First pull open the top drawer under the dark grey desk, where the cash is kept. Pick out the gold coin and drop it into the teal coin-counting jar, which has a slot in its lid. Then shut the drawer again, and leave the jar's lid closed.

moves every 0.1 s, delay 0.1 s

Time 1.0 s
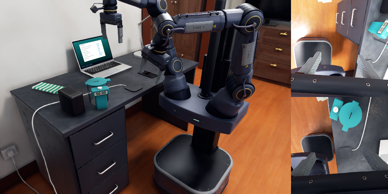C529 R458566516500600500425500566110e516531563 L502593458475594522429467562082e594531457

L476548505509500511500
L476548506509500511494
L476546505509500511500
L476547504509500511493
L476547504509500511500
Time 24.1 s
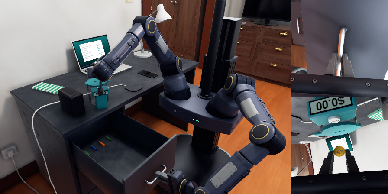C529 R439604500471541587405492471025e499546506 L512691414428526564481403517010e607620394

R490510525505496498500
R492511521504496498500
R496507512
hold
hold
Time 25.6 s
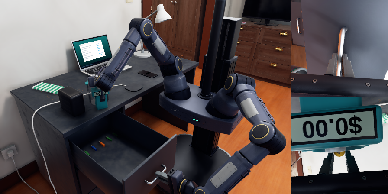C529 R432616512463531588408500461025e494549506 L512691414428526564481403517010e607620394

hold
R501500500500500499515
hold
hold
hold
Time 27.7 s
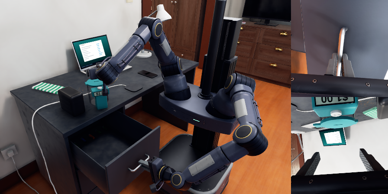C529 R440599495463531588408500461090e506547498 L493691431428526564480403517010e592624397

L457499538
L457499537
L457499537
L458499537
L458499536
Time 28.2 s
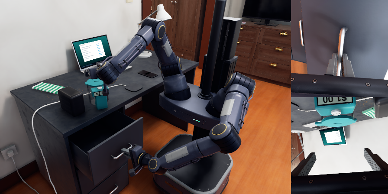C529 R441597491463531588408500461110e508548495 L468691453428526564481403517010e573630406

L459499535
L462499533
L468499527
L474499522
L480499517
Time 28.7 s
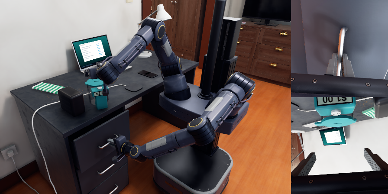C529 R441597491463531588408500461110e508548496 L450691469428526565481403517010e555633421

L484499513
L491499508
L496499503
hold
hold
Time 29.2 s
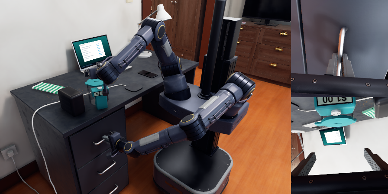C529 R441597491463531588408500461110e508548496 L442691476428526565480403517010e550634428

L498499501500499500520
hold
hold
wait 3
L503499500
L510496494
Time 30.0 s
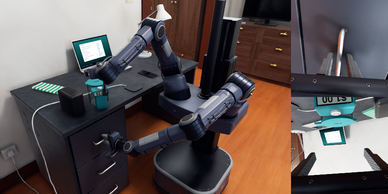C529 R441597491463531588408500461110e508548496 L441691476428526564480403517030e549634428

L517493486500500500529
L524491479
L529490476500500501540
L530488474500500501536
L528489476500500500538
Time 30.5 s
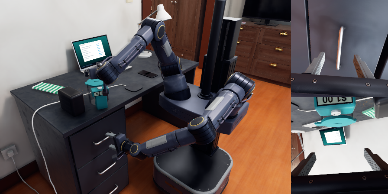C529 R441597491463531588408500461110e508548496 L451688468427526564481403517072e558631417

L523491480
L517494487
L509496494
hold
hold
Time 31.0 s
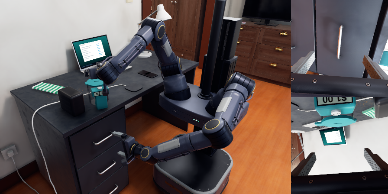C529 R441597491463531588408500461110e508548496 L461684459427526563480403517110e568626408

hold
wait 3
L501498501
hold
hold
hold
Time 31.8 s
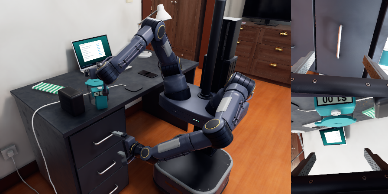C529 R441597491463531588408500461110e508548496 L461684459427526564481403517110e568626408

hold
hold
hold
hold
hold
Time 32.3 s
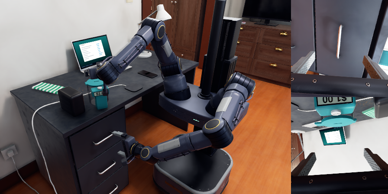C529 R441597491463531588408500461110e508548496 L461684459427526564481403517110e568626408

hold
hold
hold
hold
hold
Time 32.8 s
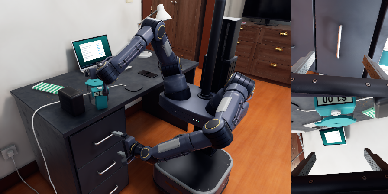C529 R441597491463531588408500461110e508548496 L461684459427526564481403517110e568626408

done
